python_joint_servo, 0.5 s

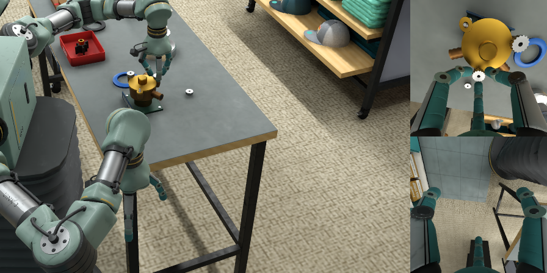R joints 91 52 -71 126 -127 134 116, 386 -235 190, 0 0 -100, 0 100 0, 142, tips 0 -82 147, 71 41 147, -71 41 147. L joints 57 70 -45 107 -147 135 142, 421 436 110, 0 0 -100, -94 34 0, 27, tips 0 22 147, 19 -11 147, -19 -11 146. Torso joints 330. Base. Camera 478 -1132 1162, 6 76 -64, 100 -3 5
right.servo_j([1.582, 0.905, -1.236, 2.197, -2.223, 2.333, 2.029])
right.gripper.move(0.142)
right.move_thumb(0.000, -0.082, 0.147)
right.move_index(0.071, 0.041, 0.147)
right.move_middle(-0.071, 0.041, 0.147)
left.servo_j([0.998, 1.218, -0.782, 1.872, -2.572, 2.361, 2.478])
left.gripper.move(0.027)
left.move_thumb(0.000, 0.022, 0.147)
left.move_index(0.019, -0.011, 0.147)
left.move_middle(-0.019, -0.011, 0.146)
torso.move(0.330)
base.move(0.000, 0.000, 0.000)

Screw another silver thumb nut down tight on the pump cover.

left.servo_j([0.929, 1.195, -0.693, 1.875, -2.646, 2.420, 2.891])
left.move_thumb(0.000, 0.021, 0.147)
left.move_index(0.018, -0.010, 0.146)
